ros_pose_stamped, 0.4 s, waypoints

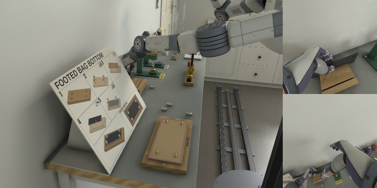R 544 -362 459, 49 66 -57, 75 -65 -11, 96, tips 15 -12 123, 21 106 124, 4 106 125, -13 107 122, -28 104 102. L 709 -98 85, -6 -42 -91, -98 18 -1, 10, tips 15 -34 125, 24 -60 126, 6 -58 126, -10 -40 66, -21 -39 59. Base. Camera 576 1036 515, 5 -90 -43, -100 -6 2
right_pose: {position: {x: 0.5439, y: -0.3619, z: 0.4588}, orientation: {x: -0.817, y: -0.344, z: -0.399, w: 0.233}}
right_gripper: {position: 0.0960}
right_thumb: {thumb_x: 0.0149, thumb_y: -0.0120, thumb_z: 0.1231}
right_index: {index_x: 0.0211, index_y: 0.1056, index_z: 0.1242}
right_middle: {middle_x: 0.0039, middle_y: 0.1063, middle_z: 0.1253}
right_ring: {ring_x: -0.0126, ring_y: 0.1067, ring_z: 0.1216}
right_little: {little_x: -0.0281, little_y: 0.1044, little_z: 0.1022}
left_pose: {position: {x: 0.7089, y: -0.0977, z: 0.0851}, orientation: {x: 0.623, y: -0.752, z: 0.143, w: 0.162}}
left_gripper: {position: 0.0095}
left_thumb: {thumb_x: 0.0153, thumb_y: -0.0343, thumb_z: 0.1247}
left_index: {index_x: 0.0238, index_y: -0.0595, index_z: 0.1257}
left_middle: {middle_x: 0.0063, middle_y: -0.0580, middle_z: 0.1259}
left_ring: {ring_x: -0.0095, ring_y: -0.0403, ring_z: 0.0659}
left_little: {little_x: -0.0209, little_y: -0.0391, little_z: 0.0593}
base: {forward: 0.0000, left: 0.0000, turn_left: 0.000}

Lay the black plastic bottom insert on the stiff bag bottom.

right_pose: {position: {x: 0.5441, y: -0.3617, z: 0.4588}, orientation: {x: -0.815, y: -0.350, z: -0.396, w: 0.236}}
left_pose: {position: {x: 0.7090, y: -0.0977, z: 0.0851}, orientation: {x: 0.621, y: -0.754, z: 0.138, w: 0.166}}
left_gripper: {position: 0.0003}
left_thumb: {thumb_x: 0.0154, thumb_y: -0.0431, thumb_z: 0.1248}
left_index: {index_x: 0.0238, index_y: -0.0504, index_z: 0.1258}
left_middle: {middle_x: 0.0063, middle_y: -0.0502, middle_z: 0.1259}
left_ring: {ring_x: -0.0097, ring_y: -0.0403, ring_z: 0.0657}
left_little: {little_x: -0.0204, little_y: -0.0389, little_z: 0.0585}
base: {forward: 0.0002, left: 0.0006, turn_left: 0.000}
